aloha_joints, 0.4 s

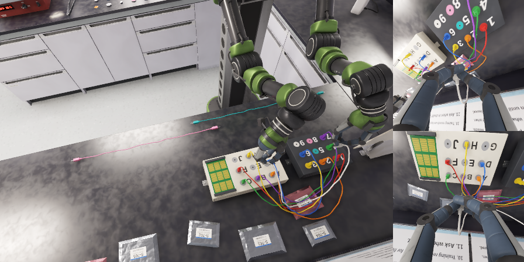R joints -5 46 75 134 102 72, 742 -256 238, 18 -7 -98, -14 99 -9, 0, tips 0 -5 144, 12 -1 143, -12 15 147. L joints -18 48 72 155 92 64, 749 20 235, 12 -26 -96, 68 73 -11, 0, tips 0 5 144, 12 2 143, -12 -14 146. Torso joints 653. Base. Camera 972 -511 920, -51 7 -86, 24 97 -6
[-0.316, 0.836, 1.257, 2.711, 1.602, 1.125, 0.00, 0.000, 0.005, 0.144, 0.012, 0.002, 0.143, -0.012, -0.014, 0.146, -0.082, 0.799, 1.310, 2.341, 1.778, 1.259, 0.00, 0.000, -0.005, 0.144, 0.012, -0.001, 0.143, -0.012, 0.015, 0.147, 0.653, 0.000, 0.000, 0.000]

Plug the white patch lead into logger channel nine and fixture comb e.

[-0.385, 0.723, 1.297, 2.650, 1.484, 1.237, 0.00, 0.000, -0.019, 0.128, 0.012, 0.020, 0.132, -0.012, 0.016, 0.130, -0.131, 0.715, 1.300, 2.336, 1.676, 1.413, 0.00, 0.000, 0.020, 0.129, 0.012, -0.016, 0.133, -0.012, -0.017, 0.129, 0.653, 0.000, 0.000, 0.000]
